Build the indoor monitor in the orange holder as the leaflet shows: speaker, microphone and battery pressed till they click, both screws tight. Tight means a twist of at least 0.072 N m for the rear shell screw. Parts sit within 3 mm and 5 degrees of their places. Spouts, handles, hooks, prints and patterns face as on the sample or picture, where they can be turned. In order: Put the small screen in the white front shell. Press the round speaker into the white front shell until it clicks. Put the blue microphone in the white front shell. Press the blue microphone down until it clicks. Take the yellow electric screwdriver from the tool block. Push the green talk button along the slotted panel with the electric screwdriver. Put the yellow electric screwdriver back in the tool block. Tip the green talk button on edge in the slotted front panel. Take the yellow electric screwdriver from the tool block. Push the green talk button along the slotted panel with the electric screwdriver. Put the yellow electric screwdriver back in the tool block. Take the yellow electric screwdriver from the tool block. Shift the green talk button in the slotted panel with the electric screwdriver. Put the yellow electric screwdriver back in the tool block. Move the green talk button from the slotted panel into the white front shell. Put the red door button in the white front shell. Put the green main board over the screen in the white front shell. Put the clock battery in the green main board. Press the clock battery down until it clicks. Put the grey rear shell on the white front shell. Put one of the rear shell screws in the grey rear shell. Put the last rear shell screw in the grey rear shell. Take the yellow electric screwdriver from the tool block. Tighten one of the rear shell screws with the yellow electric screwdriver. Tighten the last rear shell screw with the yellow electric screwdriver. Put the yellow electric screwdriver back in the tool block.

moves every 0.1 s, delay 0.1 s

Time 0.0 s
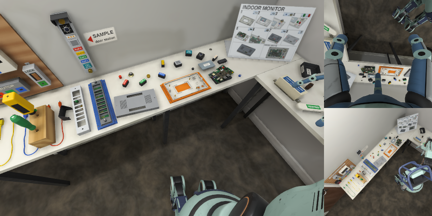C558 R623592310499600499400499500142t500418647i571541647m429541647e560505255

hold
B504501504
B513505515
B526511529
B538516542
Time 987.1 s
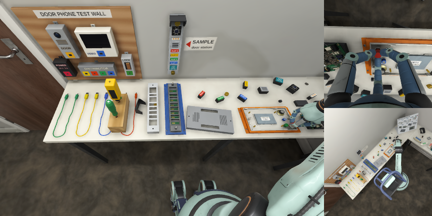C558 R661661323499600500412499547012t500486646i512507647m488507647e606543286

R500505501
R500503500
hold
hold
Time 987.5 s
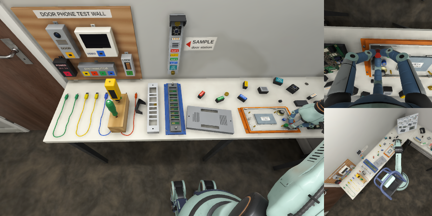C558 R661662323499600500412499547012t500486646i512507647m488507647e606544286

Rt500503499i497498499m503498499
Rt500501500i499500500m501500500
Rt500498500i502501500m498501500
Rt500498500
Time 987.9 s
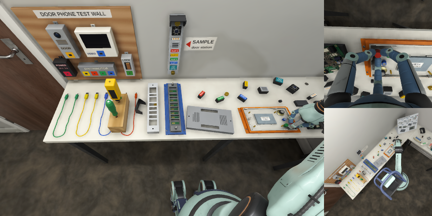C558 R661662323499600500412499547015t500485647i513508647m487508647e606544286

hold
hold
Rt500499500
hold
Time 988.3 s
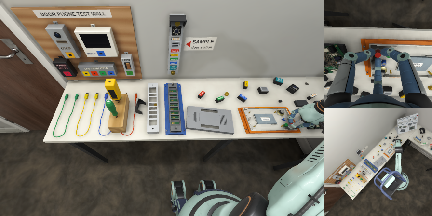C558 R661662323499600500412499547017t500483647i514508647m486508647e606544286

hold
R500497500t500498500i502501500m498501500
R500494500
R500491500i502502500m498501500
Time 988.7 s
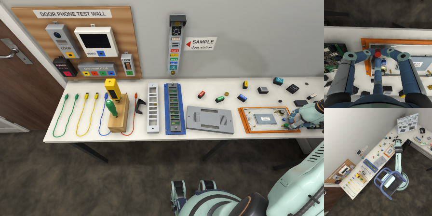C558 R661661323499600500412499547019t500482646i515508647m485509647e606543286

R500489500
R500490500
R500492500
hold
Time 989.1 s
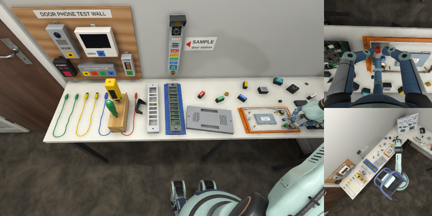C558 R661657323499600500412499547022t500481646i517510647m484510647e605541285

hold
hold
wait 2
R500495500
R500490500
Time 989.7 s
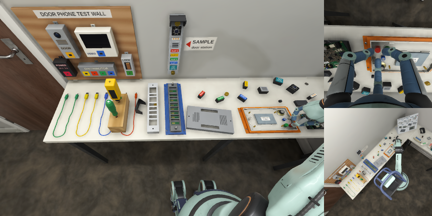C558 R661656323499600500412499547022t500481646i517510647m483510647e604540285

R500488500500500499500
R500489500
R500493500
hold
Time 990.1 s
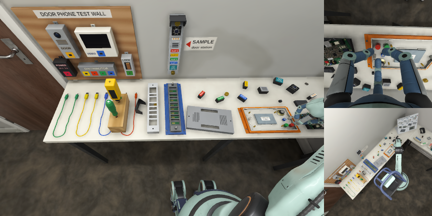C558 R661652323500600500412500547022t500481646i517510647m483510647e603538284

hold
Rt500499500i501500500m499500500
Rt500490503i508504503m492505503
Rt500472506i525514506m475515506
Rt500453504i542524503m458525503
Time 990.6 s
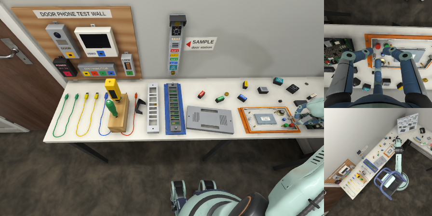C558 R661652323500600500412500547044t500469650i526515650m474515650e603538284

Rt500453498i545526497m455526497
Rt500466494i531518494
Rt500482495m484509495
hold
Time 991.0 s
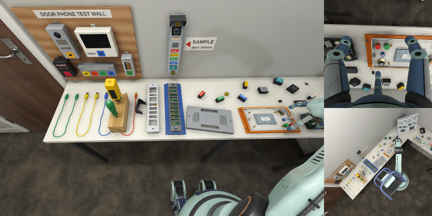C558 R661652323500600500412500547142t500420648i569540648m431540648e603538284

hold
Ri501501499
Rt500506500i496498500m505497500
R500498500t500509501i497498501m504498501
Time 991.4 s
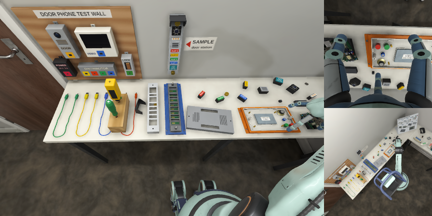C558 R661652323500600500412500547142t500419647i569540647m431540647e603538284

R500496500t500505501i494497502m506496502
R500496500t500502499i497498499m502499499
Rt500501499i494496499m505497499
Rt500502499i499499498m500500498
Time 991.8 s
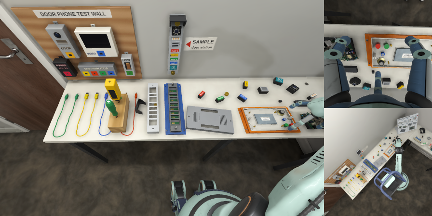C558 R661650323500600500412500547131t500425647i563536647m437537648e603537283

Rt500503500i498499499m502499499
Rt500503500
Rt500501501i497498501m502498501
Rt500502500i499500500m501499500 B500499500
Rt500502500i496498501m504498501 B500496500
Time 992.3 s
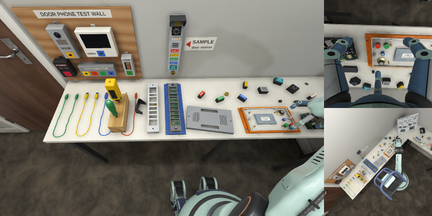C558 R662650323500600500412500547125t500429647i560535647m439535647e603537283

Rt500505500i492495501m508496501 B500493500
Rt500501500i499499500m501500500 B500490500
Rt500499499i504502499m497502499 B500487500
B500484500
